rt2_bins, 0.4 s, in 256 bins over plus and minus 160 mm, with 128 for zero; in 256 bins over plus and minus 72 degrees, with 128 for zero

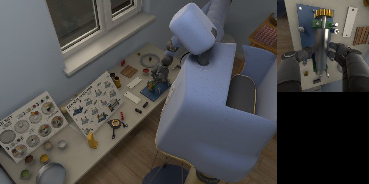R 363 -603 116, 25 -10 -96, 90 -36 27, 38, tips 0 -33 176, 15 28 178, -15 28 178. Base. Camera 46 692 1523, 23 -60 -77, -94 -35 0

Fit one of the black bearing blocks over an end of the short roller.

0 128 129 143 128 128 128 185 128 128 129 128 130 128 128 131 128 128 128 128
